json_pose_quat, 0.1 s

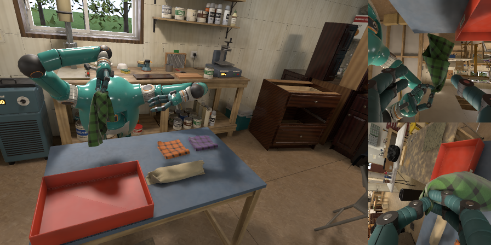R 435 -63 367, 83 -12 -55, -55 -34 -76, 0, tips 0 -6 143, 12 6 145, -12 7 145. L 448 154 287, -14 -93 -34, 99 -15 1, 67, tips 0 43 145, 12 -42 146, -12 -42 146. Base. Camera 1330 -113 689, -79 40 -46, 40 91 11
{"right": {"position": [0.435, -0.063, 0.367], "rotation": [0.229, -0.703, 0.528, -0.418], "gripper": 0.000, "thumb": [0.000, -0.006, 0.143], "index": [0.012, 0.006, 0.145], "middle": [-0.012, 0.007, 0.145]}, "left": {"position": [0.448, 0.154, 0.287], "rotation": [0.375, 0.623, 0.533, -0.433], "gripper": 0.067, "thumb": [0.000, 0.043, 0.145], "index": [0.012, -0.042, 0.146], "middle": [-0.012, -0.042, 0.146]}, "base": [0.000, 0.000, 0.000]}

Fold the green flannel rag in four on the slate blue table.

{"right": {"position": [0.436, -0.060, 0.368], "rotation": [0.229, -0.715, 0.534, -0.388], "thumb": [0.000, 0.010, 0.134], "index": [0.012, -0.007, 0.138], "middle": [-0.012, -0.006, 0.139]}, "left": {"position": [0.449, 0.154, 0.287], "gripper": 0.066, "thumb": [0.000, 0.042, 0.145], "index": [0.012, -0.041, 0.146], "middle": [-0.012, -0.041, 0.146]}}
